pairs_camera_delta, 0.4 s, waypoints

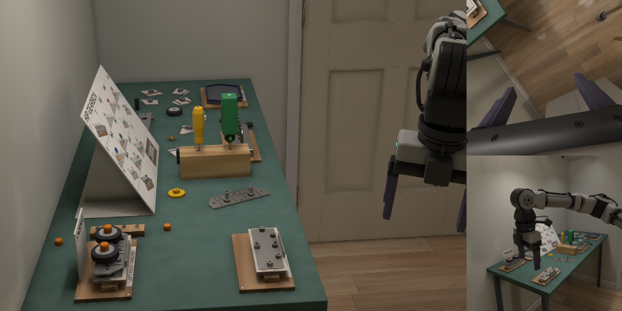R 273 86 928, -4 87 49, 97 16 -19, 92. Base. Camera 781, -1 -91 -41

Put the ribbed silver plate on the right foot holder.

position x=+16 y=-5 z=+57 rotation rx=-0.8 ry=+23.9 rz=+10.1
